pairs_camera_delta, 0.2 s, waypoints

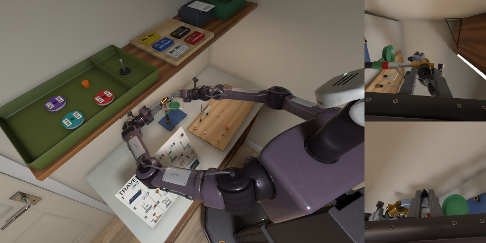R -53 -161 1066, -87 -2 50, 50 -3 87, 12. L -139 -92 1000, 66 -63 41, 1 -53 -85, 31. Base. Camera 988, -5 -58 -81

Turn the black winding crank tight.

R: position x=+0 y=+0 z=+0 rotation rx=+0.0 ry=-0.1 rz=+0.0 grip=-12 | L: position x=+0 y=+1 z=+0 rotation rx=-16.5 ry=+15.5 rz=-10.1 | base forward=+0 left=+0 turn_left=+0.0
